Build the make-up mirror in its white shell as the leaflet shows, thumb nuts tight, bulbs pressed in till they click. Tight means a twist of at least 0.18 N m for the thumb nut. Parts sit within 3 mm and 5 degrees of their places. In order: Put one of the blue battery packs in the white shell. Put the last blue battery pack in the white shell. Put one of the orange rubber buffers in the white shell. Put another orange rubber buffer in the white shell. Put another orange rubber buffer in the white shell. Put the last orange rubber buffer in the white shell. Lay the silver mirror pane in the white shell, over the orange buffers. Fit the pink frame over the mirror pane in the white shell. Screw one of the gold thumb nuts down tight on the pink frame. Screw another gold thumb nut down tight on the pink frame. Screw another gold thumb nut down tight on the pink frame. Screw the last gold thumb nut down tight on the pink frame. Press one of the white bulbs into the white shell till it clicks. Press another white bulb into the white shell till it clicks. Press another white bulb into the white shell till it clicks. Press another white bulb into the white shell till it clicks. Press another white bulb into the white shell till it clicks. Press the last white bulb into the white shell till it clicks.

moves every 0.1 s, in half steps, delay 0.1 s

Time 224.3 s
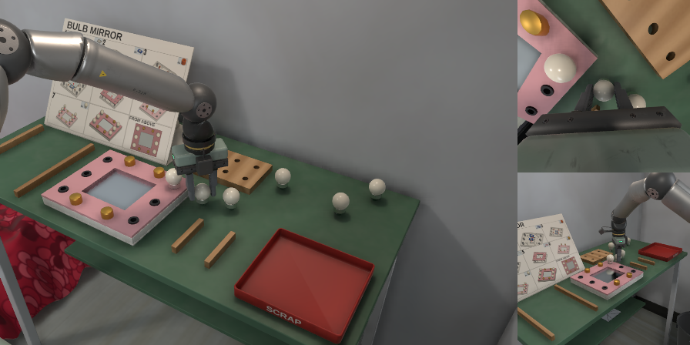C536 R473668462501600500594499535036e404569419

hold
hold
R500492500
R498482500
R485458495
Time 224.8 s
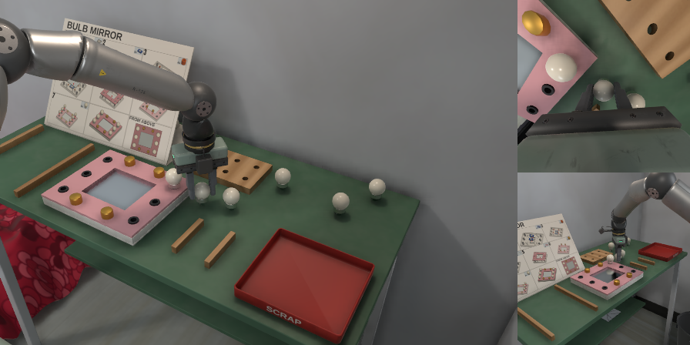C536 R472666462501600500594499535036e403568418

R468442489
R433454479
R402478471500500502500e429452458
R402492469e431460459
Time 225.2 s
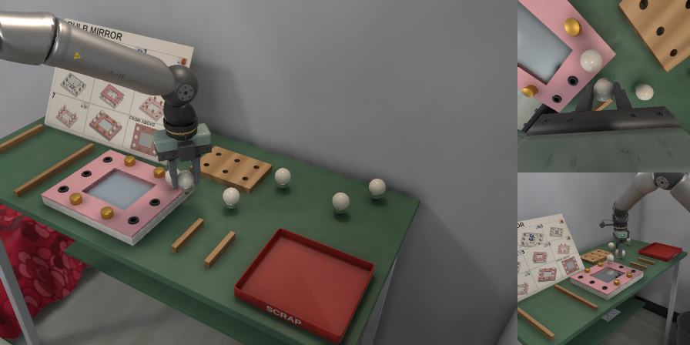C536 R458657457500600500594499535036e392558410

R422500473e448472464
R456502486
R486502497
hold
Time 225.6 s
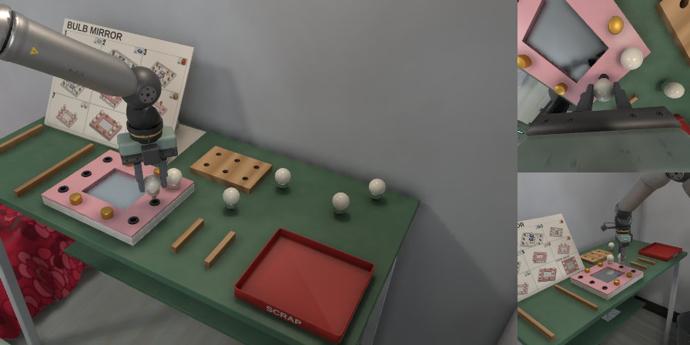C536 R447657454500600500594500535036e385554405

R500500500
hold
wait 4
R502512498
R502522498
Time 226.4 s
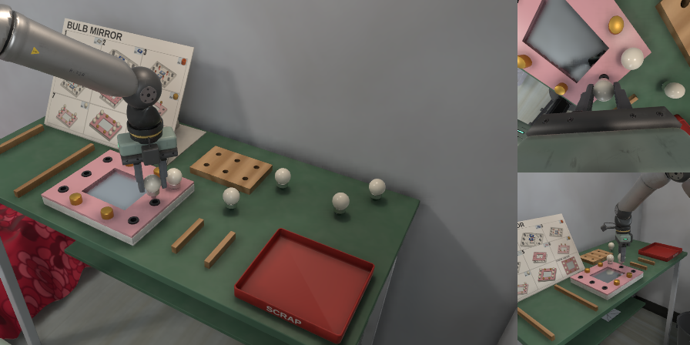C536 R448658454500600500594500535036e386554406

R500524500
R500522500
R500520500
R500518500
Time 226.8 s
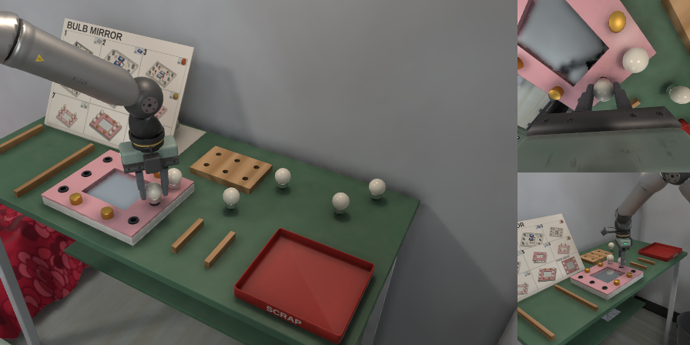C536 R448663454500600500594500535036e386556408

R500510500
hold
hold
R500500500500500500500
hold
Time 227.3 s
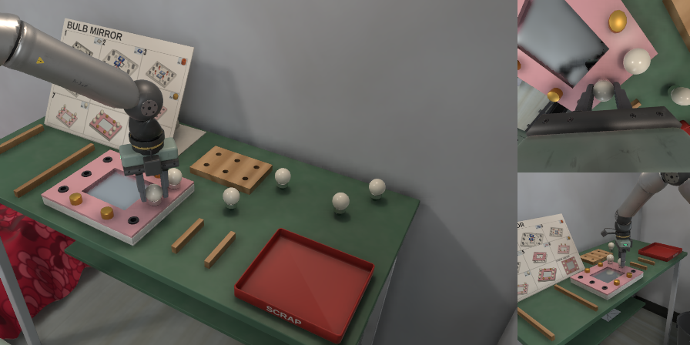C536 R448663454501600500594499535036e386556408

hold
hold
R500500500500500500514
R500500500500500500510
hold
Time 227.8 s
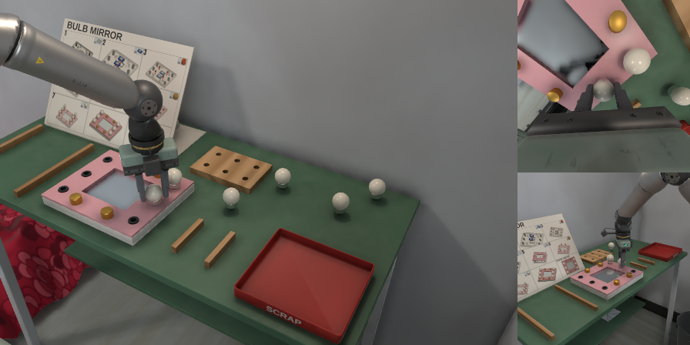C536 R448664454501600500594499535048e386556408

hold
R500492500
R500470500500498502500
R510452500500492502507
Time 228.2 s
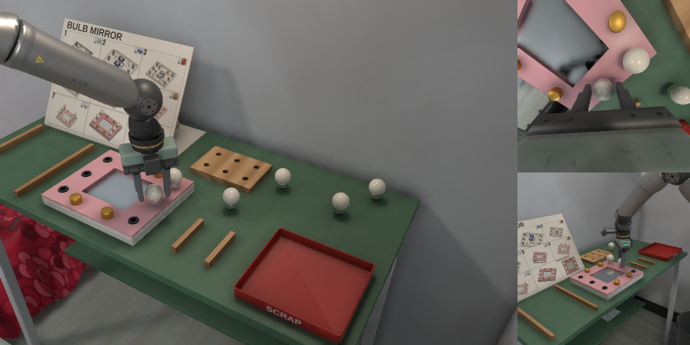C536 R448661454500600500593500536046e386555406

R536448504500476500500
R566460508500460500500
R594482510500448500500
R610500512500442500500
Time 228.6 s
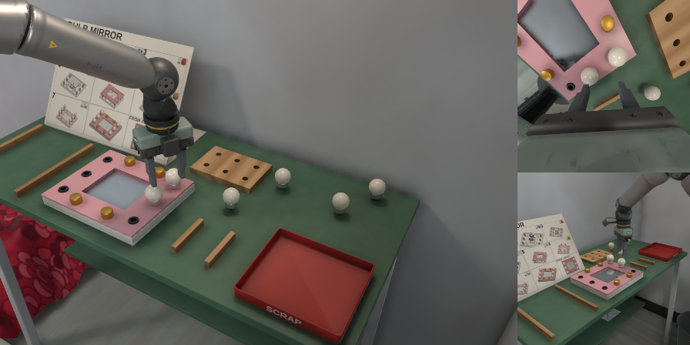C536 R461652455500600500580500561053e396554406

R614506514500440500500
R608508513500442500500
R592510510500450500500
R568510507500462500500
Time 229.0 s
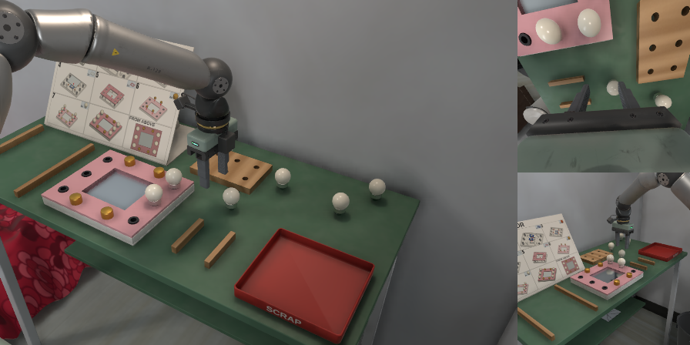C536 R485654458499600499547501589053e416562411

R532506505502482498500
R506502501502496498500
R498498500
hold
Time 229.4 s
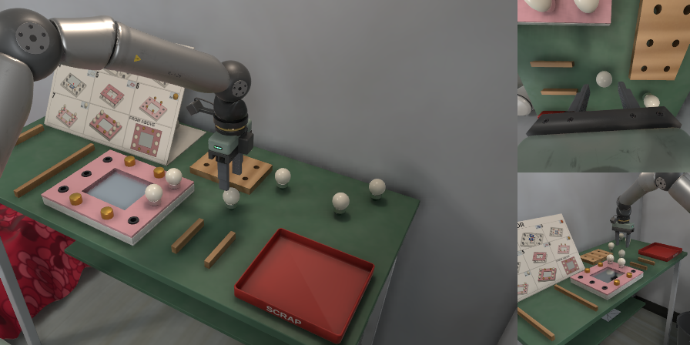C536 R489654459500600500539500592053e419563411

hold
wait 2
R502530500
R502560500e506528522
R502564500
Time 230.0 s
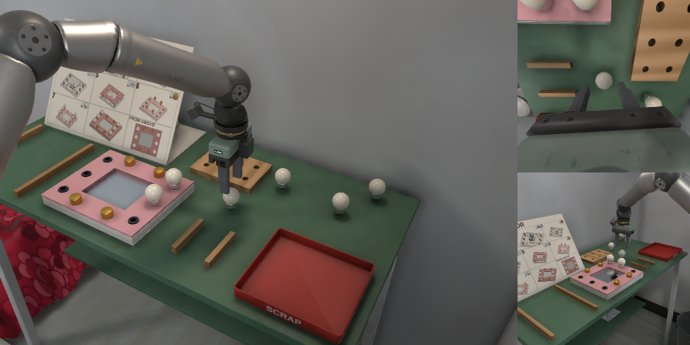C536 R489661459500600500539500592053e420566413

R500550500
R500528498
R498510500
R500500500500500500500
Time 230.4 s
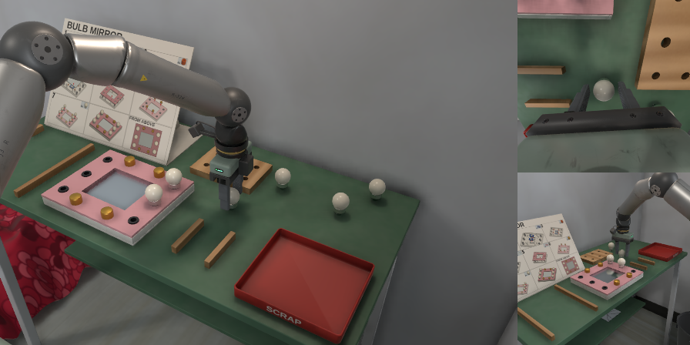C536 R489668459500600500539500592053e421569415

R500500500500500500472
hold
R500498500
hold
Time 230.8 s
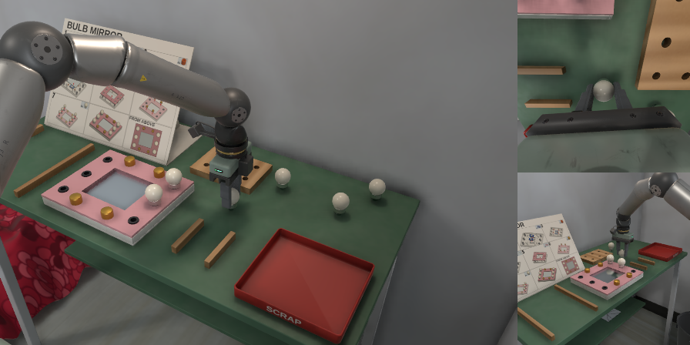C536 R489668459500600500539500592036e421569415

hold
hold
R500492500
R500480502
R495450503
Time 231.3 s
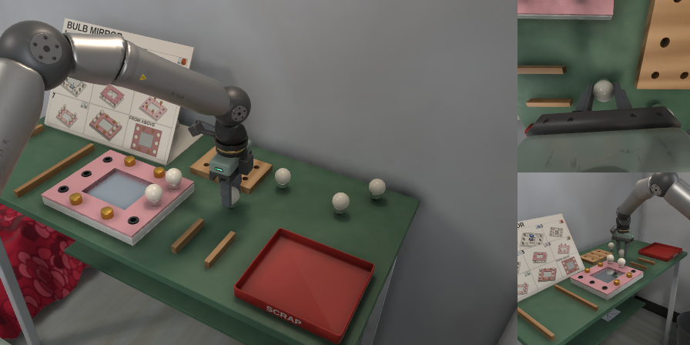C536 R489666459500600500539500592036e420568415

R484422507
R457410519500498500500
R429418534
R405446543498498500500
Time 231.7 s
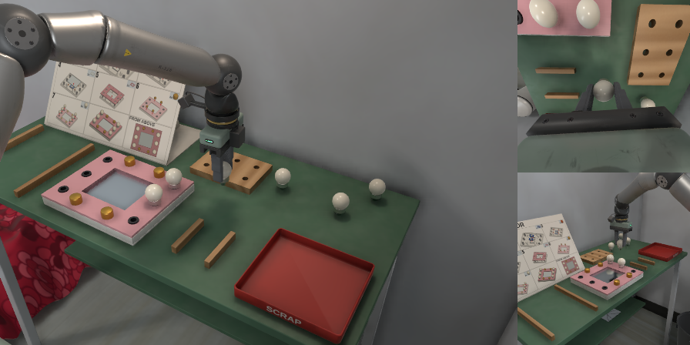C536 R480648463500600501538499592036e412559410

R391474548
R384490553500498502500e434494502
R386496553
R386498555500498500500
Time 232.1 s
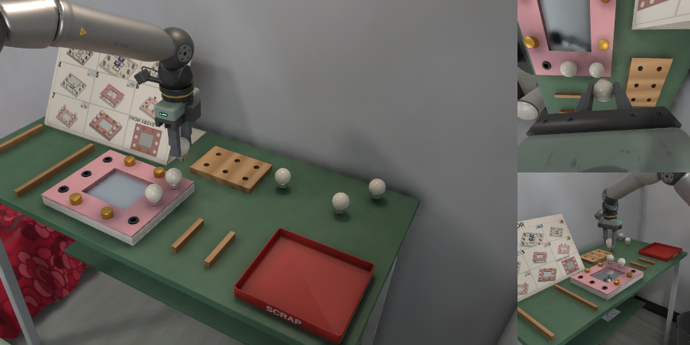C536 R455644474500600500537500593036e398557409

R384498555
R384500553500498500500
R387502551
R389516552
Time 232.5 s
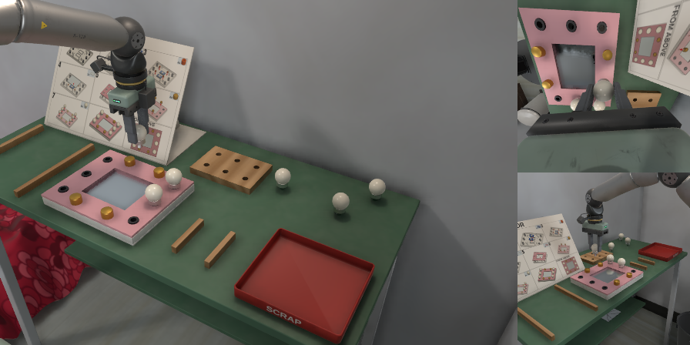C536 R429644486500600500536500593036e387559410

R395536549500498502500
R425558535e464536525
R459566520
R484544509
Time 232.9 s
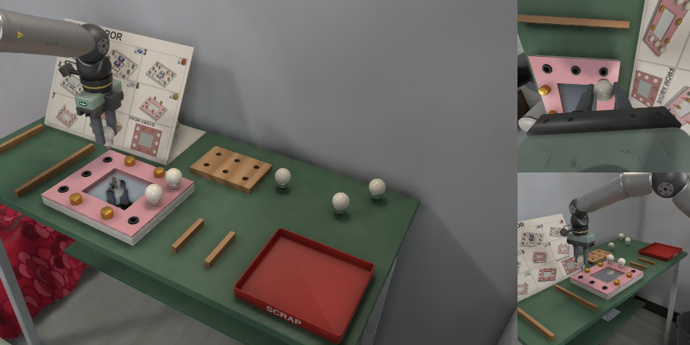C536 R412655494500600499535501594036e379566415

R496514501
hold
hold
hold
hold
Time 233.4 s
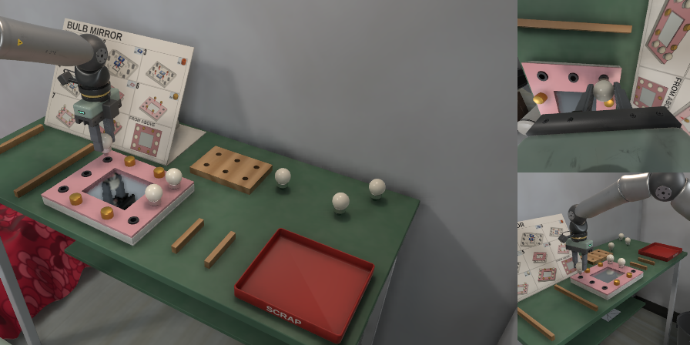C536 R411657494499600500535500594036e379567416

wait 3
R500512500
R500522500500498498500
R500524500
R500520500
